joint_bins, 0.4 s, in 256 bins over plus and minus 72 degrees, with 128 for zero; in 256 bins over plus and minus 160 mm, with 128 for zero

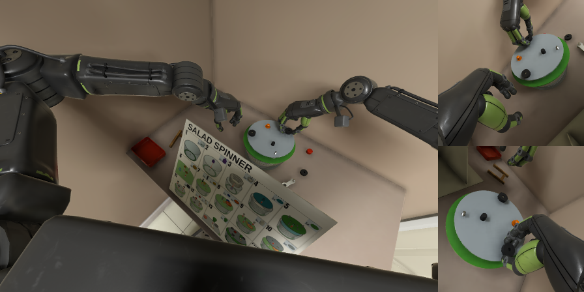R joints 81 52 -89 90 109 -55 -43, 507 -189 142, -1 0 -100, 29 96 -1, 19, tips 14 29 124, 24 63 126, 6 63 125, -10 40 60, -21 40 54. L joints 96 39 -99 115 69 -51 38, 451 36 196, 1 0 -100, -67 74 -1, 34, tips 15 -23 124, 23 -71 125, 6 -71 125, -10 -40 66, -21 -39 60. Torso joints 446. Base. Head 9 56. Camera 94 9 603, 55 8 -83, 15 -99 0

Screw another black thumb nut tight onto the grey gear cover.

134 135 117 153 71 142 227 11 128 128 128 128 128 128 128 127 129 128 129 127 127 129 126 128 128 128 128 128 128 128 90 128 128 128 128 128 128 128 128 128 128 128 128 128 128 128 128 128 128 128 128 128
